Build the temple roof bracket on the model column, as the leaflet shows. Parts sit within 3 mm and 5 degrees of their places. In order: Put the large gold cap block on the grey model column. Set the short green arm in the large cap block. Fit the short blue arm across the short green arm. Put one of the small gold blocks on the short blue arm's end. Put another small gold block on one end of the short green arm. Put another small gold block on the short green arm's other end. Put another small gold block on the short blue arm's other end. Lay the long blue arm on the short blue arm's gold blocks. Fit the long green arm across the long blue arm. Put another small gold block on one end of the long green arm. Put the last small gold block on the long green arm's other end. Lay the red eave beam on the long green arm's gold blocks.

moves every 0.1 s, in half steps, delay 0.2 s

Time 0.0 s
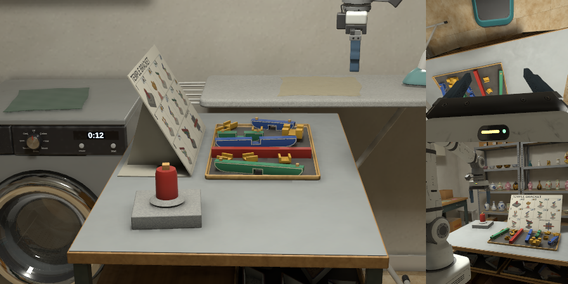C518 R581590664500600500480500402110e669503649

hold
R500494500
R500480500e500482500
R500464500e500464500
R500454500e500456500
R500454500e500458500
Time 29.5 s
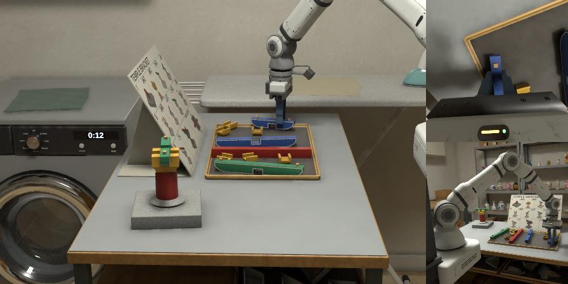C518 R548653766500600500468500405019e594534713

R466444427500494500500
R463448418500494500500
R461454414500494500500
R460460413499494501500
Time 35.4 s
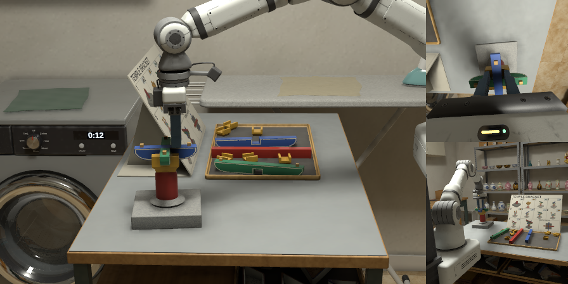C518 R477619616500600500502500400029e566537633

R543494581500492500511
R547514588500490500500
R547524588500488500500
R547530585501490499500
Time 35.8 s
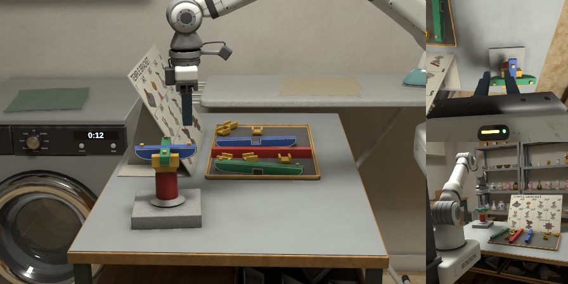C518 R484612628500600500507500400029e573526640

R546532584501490499500
R544536583500490500500
R544536583500490500500
R544538583500492500500
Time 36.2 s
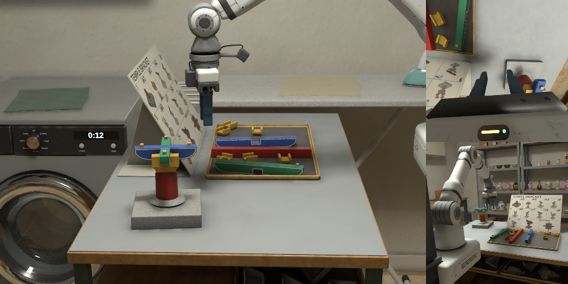C518 R494618647500600500515500401040e578519649

R543540581500492500500
R543542581501490499500
R544544580501490499500
R543546578500490500500
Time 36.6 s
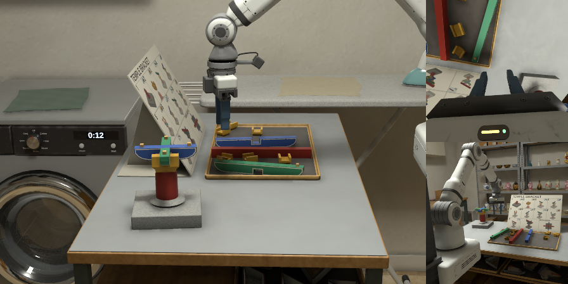C518 R504626665499600500521500402040e582516657

R541546577500492500500
R538544572500492500500
R535540563500492500500
R528534552503494500500
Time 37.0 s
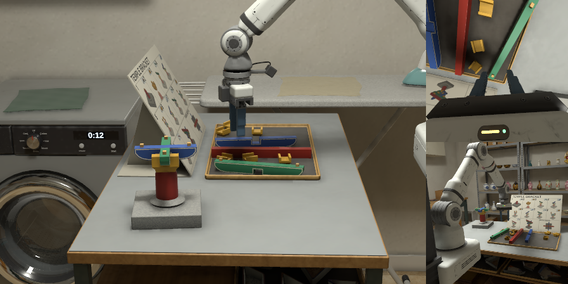C518 R513636682500600499528500404040e582517666

R524530543503496500500
R516528527500498500500
R508524515500498500500
R503514505
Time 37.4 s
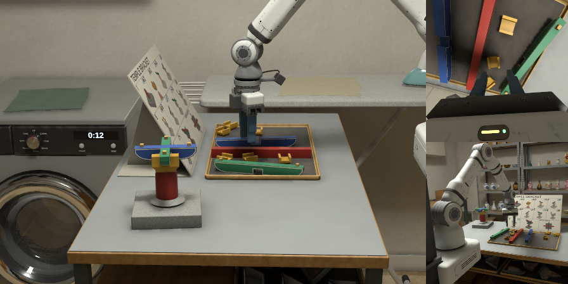C518 R520644694500600500533500406040e582519673

hold
hold
R501518499
R501536499
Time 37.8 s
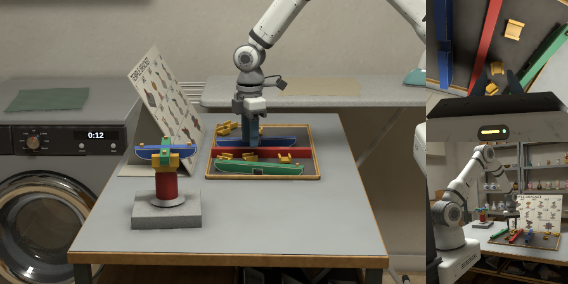C518 R521648696500600500534500406040e581521674

R500540497
R501534499
R500524500
R500516500
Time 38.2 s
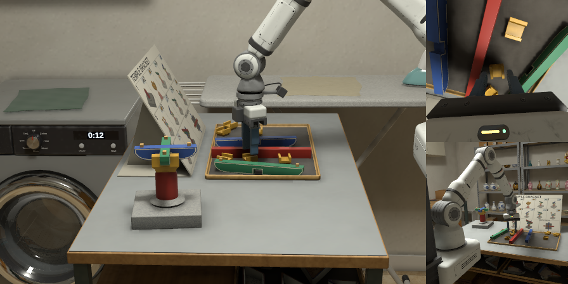C518 R521654696500600500534500406040e578524675

R500508500
R500504500
hold
hold
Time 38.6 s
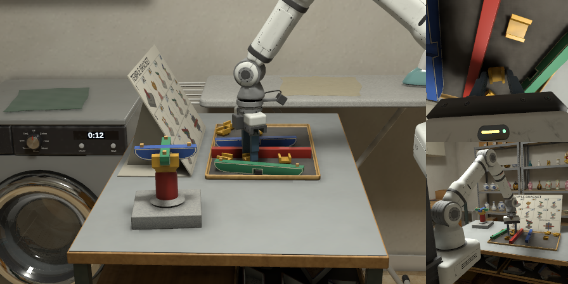C518 R521658695500600500534500406040e576526676

R500498500500500500486
hold
hold
hold
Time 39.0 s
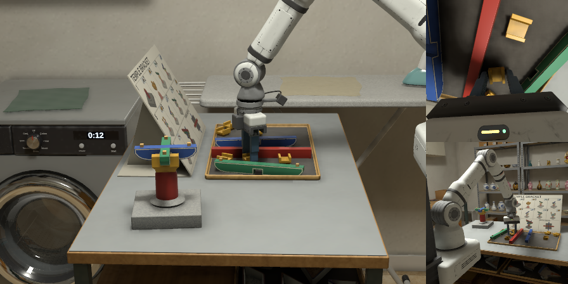C518 R521658696500600500534500406035e576527676

hold
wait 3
R498478493
R493456483500502500500
R482444460500506500500
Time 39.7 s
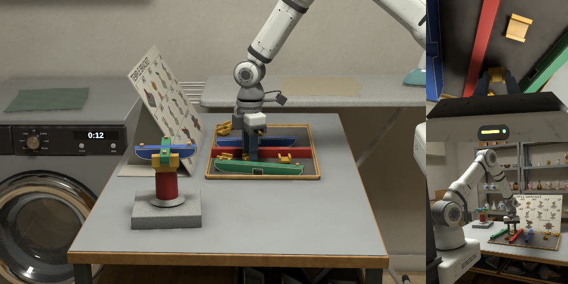C518 R521658695500600500534500406032e576527676

R473442438500508500500
R466442424500508500500
R464442420500508500500
R463444418499510499500
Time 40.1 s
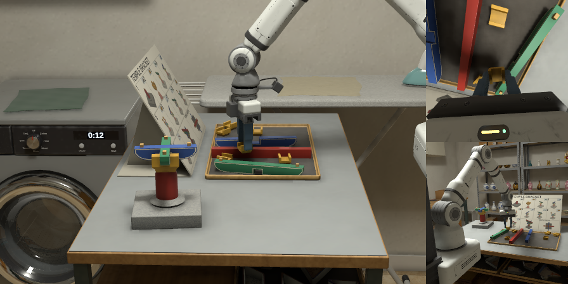C518 R516646685500600501530501405032e579521670

R461444417497510500500
R461446414499510501500
R461446414500510500500
R461448414500510500500
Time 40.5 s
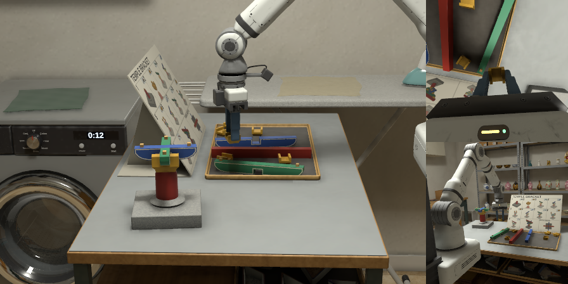C518 R508633668500600500523500403032e581517660

R461450414500510500500
R461452414500510500500
R460452413499510499500
R460454413497510500500
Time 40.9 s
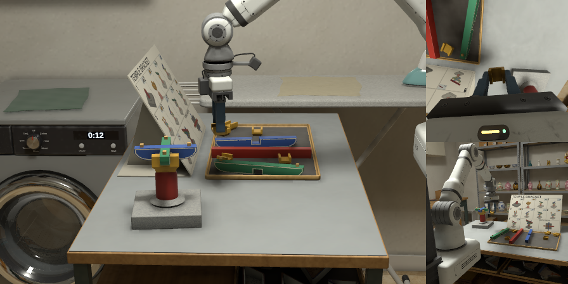C518 R499622649500600501515501401032e580517650

R460458413499510501500
R461462417500508500500
R465470423500508500500
R469482432500508500500
